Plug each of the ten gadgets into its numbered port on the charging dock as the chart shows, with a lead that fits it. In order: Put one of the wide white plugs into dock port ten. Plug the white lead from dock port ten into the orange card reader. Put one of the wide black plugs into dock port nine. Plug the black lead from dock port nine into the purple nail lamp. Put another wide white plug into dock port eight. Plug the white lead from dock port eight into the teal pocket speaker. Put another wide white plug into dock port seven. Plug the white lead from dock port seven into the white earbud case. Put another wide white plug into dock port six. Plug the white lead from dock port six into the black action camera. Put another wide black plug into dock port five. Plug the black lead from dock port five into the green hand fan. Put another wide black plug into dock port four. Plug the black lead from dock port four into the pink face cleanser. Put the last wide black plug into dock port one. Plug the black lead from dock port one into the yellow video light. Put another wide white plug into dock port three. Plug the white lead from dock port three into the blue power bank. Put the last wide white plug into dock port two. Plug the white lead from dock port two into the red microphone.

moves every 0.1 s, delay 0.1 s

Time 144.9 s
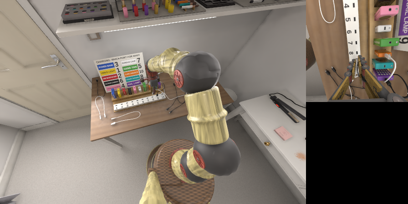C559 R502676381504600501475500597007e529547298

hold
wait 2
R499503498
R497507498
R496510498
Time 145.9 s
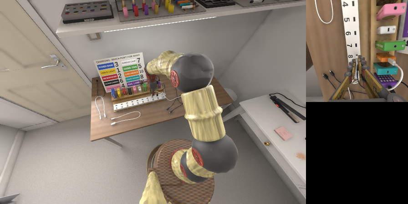C559 R500682380504600501475500597007e528550301

R502503499
R502502499
R502502499
R502502499
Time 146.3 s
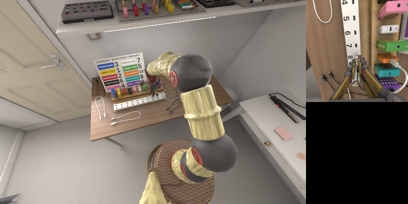C559 R500685380504600501475500597007e527551302

R503502499
R502504499
R501506499
R501510499
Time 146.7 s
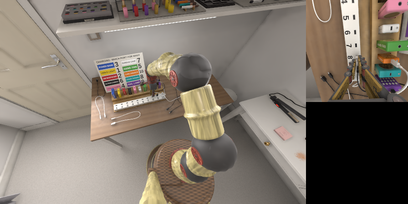C559 R501686381504600501475500597007e527551303

R501512499
R501511498
hold
hold
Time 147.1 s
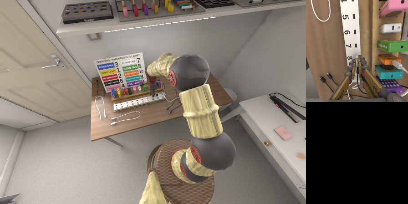C559 R500687381504600501475500597007e526553304

R501506498
R501505498
R501502499
R501499499
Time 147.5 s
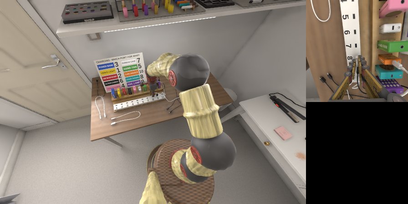C559 R500687381504600501475500597007e527552304

R501498499
R501497498
hold
hold
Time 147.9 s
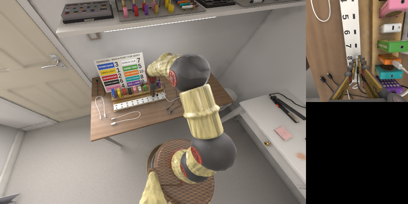C559 R501687380504600501475500597007e527552303

hold
R501498499500500500519
hold
hold
hold
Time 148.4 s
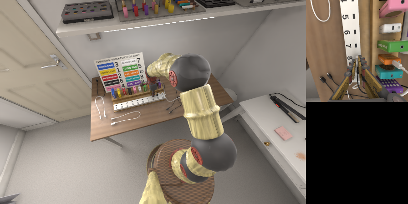C559 R501687380504600501475500597007e527552302

hold
R501499499
hold
hold
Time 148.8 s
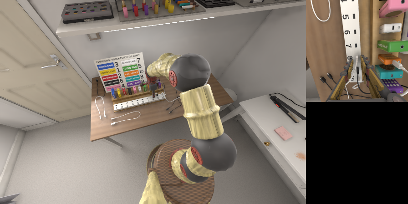C559 R501687380504600501475500597027e527552303

R500498499
R496497498
R491496496
R484495495
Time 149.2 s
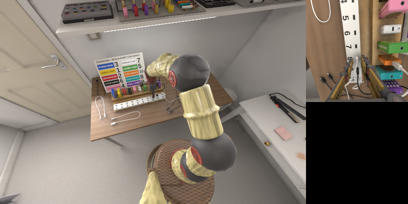C559 R499687380504600501475500597026e527552303

R480493494
R479491494
R480489494
R485489495
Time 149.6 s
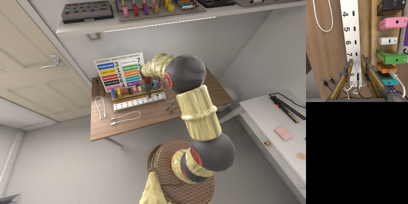C559 R491684378504600501475500597026e524551301

R490490496
R496494497
R499497498
hold
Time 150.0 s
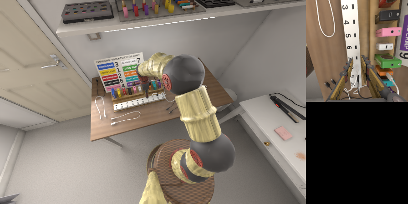C559 R487682377504600501475500597027e522550300

hold
R501493499
R500485499
R501471499500499500500
R502460499500496500500
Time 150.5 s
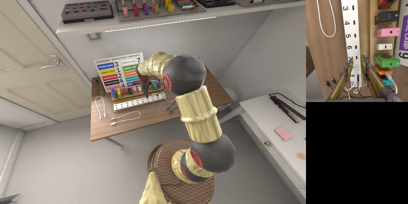C559 R487679377504600501475500597026e523550298

R506452499500490500500
R512451500500484500500
R520456502499478501500
R526464503499473501500
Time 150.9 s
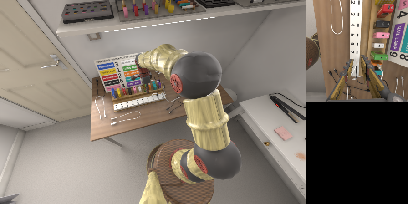C559 R489661377504600502462499592026e527543291

R533475504499470500500
R537483503499469500500
R540491504498469500500
R542496504498469500500
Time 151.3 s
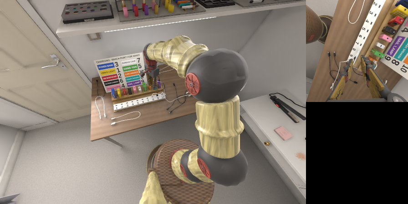C559 R502650379501600502427499568026e534538286

R544501505499469500500
R545504505500470500500
R545506504499470500500
R545508504499470500500
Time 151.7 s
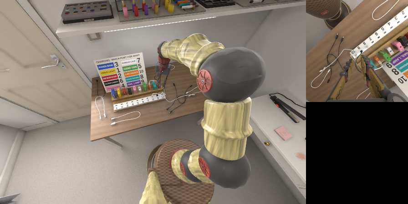C559 R519650381500600501405499530026e540538286

R545511505500471499500
R546512505500471499500
R546512504500471499500
R546513505500471499500
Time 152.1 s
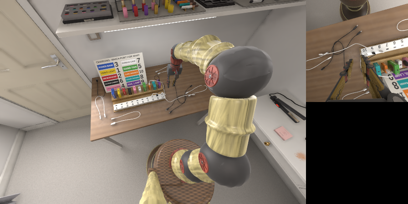C559 R538655383499600500401499487026e545539289

R545514505500471499500
R545514505500471500500
R545514505501471500500
R545515505501471499500
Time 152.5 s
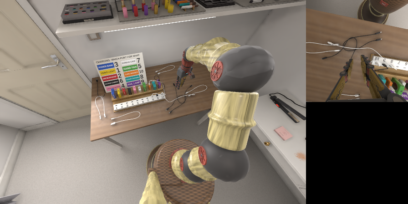C559 R557661386499600499415499447026e552542294

R543515505501471499500
R542515504500470499500
R541515504500470499500
R539515504500470499500
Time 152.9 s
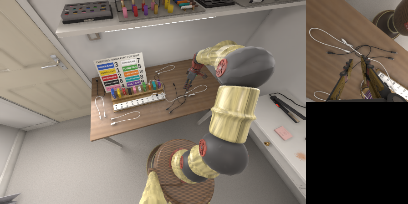C559 R576668388499600500445499416026e559546300

R535515504501470500500
R530514504501472500500
R523514502501479499500
R517512501501485499500
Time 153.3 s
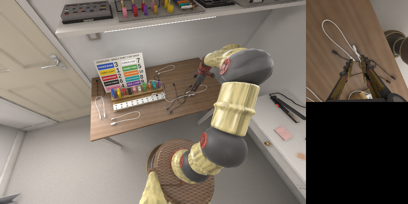C559 R591676390499600499485499401026e566550305

R509509500500492499500
R504504500
hold
R500499499501500500500
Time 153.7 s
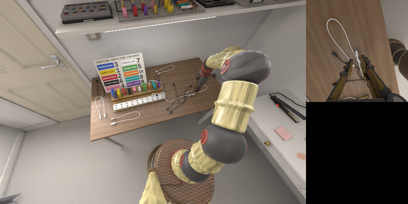C559 R596680391500600499499499400026e568553307

Re501507502
hold
hold
hold
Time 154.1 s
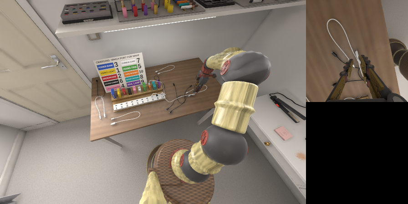C559 R596680391500600500499500400027e568554307

hold
R498498499
hold
hold
hold
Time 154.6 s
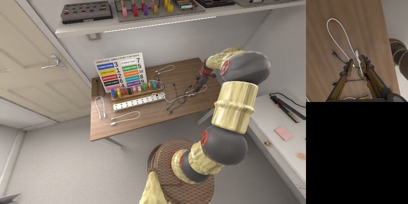C559 R596680391500600500499500400026e568553307

R503500499500498500500
R507504498500495500500
R514510497500492500500
R518516497500490500500
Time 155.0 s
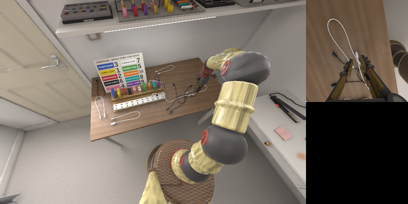C559 R598682391500600500504500400026e569554307

R519522497500490500500
R516525498500491500500
R510524498500494499500
R505521498501497499500
